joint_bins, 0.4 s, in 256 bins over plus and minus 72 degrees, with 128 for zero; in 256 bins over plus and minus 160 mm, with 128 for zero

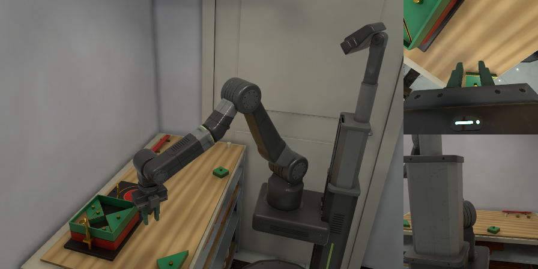R joints -50 44 69 0 66 90, 481 404 137, 1 1 -100, -64 -77 -1, 30. Torso joints 447. Base. Camera 33 1217 896, 28 -86 -43, -95 -31 0

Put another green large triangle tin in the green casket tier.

119 119 158 128 107 91 70 128 128 128 128
